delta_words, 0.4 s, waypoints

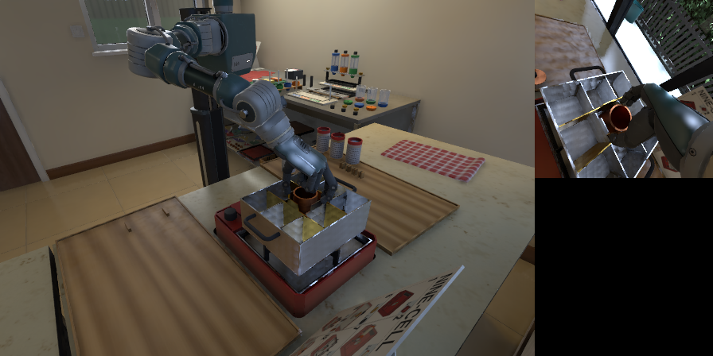R 79 342 521, -1 100 3, 95 2 -31, 67, tips 15 5 124, 24 86 125, 6 88 125, -10 40 60, -22 40 54. Base. Camera 1277, -1 50 86, 100 2 0

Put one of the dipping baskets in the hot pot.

R right 1 up 5 tipaway 0 open 1t500500500i500501500m500500500r500500503l501499503 B500500500
